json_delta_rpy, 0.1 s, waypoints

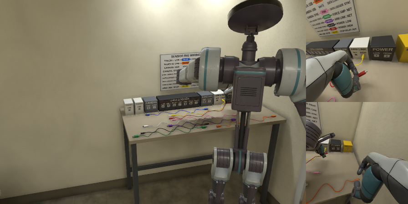R 533 -265 216, 2 26 -97, 100 -7 0, 11, tips 24 36 133, 26 80 135, 8 54 93. L 701 23 77, 20 -18 -96, -47 -88 7, 0, tips 24 -47 134, 28 -66 136, 9 -56 79. Base. Camera -1293 136 817, 90 26 -36, 27 -96 -2

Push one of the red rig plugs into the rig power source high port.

{"right": {"position": {"x": -0.6, "y": 0.5, "z": -0.4}, "rotation": {"roll": 0.1, "pitch": 0.0, "yaw": 0.0}, "grip": 0.08, "thumb": {"thumb_x": 0.0, "thumb_y": -0.2, "thumb_z": 0.1}, "middle": {"middle_x": 0.0, "middle_y": -0.2, "middle_z": 0.3}}, "left": {"position": {"x": 12.0, "y": -10.2, "z": 6.5}, "rotation": {"roll": -0.8, "pitch": 0.7, "yaw": 9.2}, "thumb": {"thumb_x": 2.0, "thumb_y": -11.3, "thumb_z": -6.0}, "index": {"index_x": 2.2, "index_y": 10.5, "index_z": -6.0}, "middle": {"middle_x": 0.0, "middle_y": 0.2, "middle_z": 0.2}}, "base": {"forward": 0.4, "left": 0.3, "turn_left": 0.0}}
